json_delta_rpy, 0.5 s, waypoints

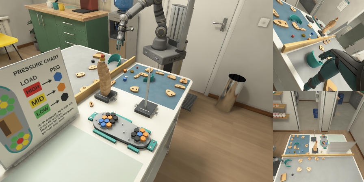R 482 0 103, 2 2 -100, 77 64 3, 81, tips 13 -10 103, 18 89 104, 3 90 105. Base. Camera 1149 1106 596, -50 -64 -58, -82 58 7

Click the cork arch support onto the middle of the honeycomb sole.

{"arm": {"position": {"x": 82.4, "y": -56.2, "z": 0.7}, "rotation": {"roll": 5.0, "pitch": -1.3, "yaw": -2.4}, "thumb": {"thumb_x": 0.0, "thumb_y": -0.1, "thumb_z": 0.2}, "index": {"index_x": -0.5, "index_y": 0.1, "index_z": 0.3}, "middle": {"middle_x": -0.2, "middle_y": -0.1, "middle_z": 0.3}}, "base": {"forward": 0.3, "left": -0.5, "turn_left": 0.0}}
